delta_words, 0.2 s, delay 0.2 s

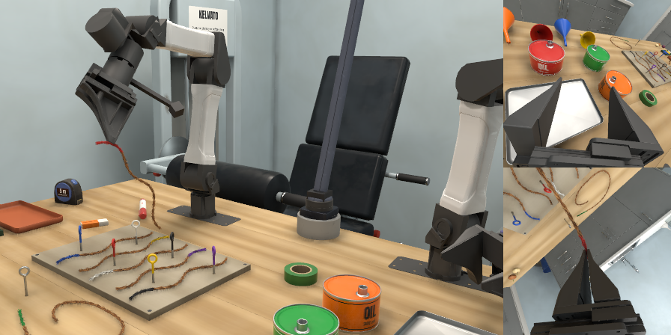R -253 155 911, -24 72 -65, 55 -46 -70, 3. L 304 288 652, -90 30 -31, -36 -15 92, 75. Camera 1208, 0 22 98, 100 -1 0

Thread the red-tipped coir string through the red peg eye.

R right 65 down 5 near 21 tipnear 6 cw 3 tipright 14 close 3
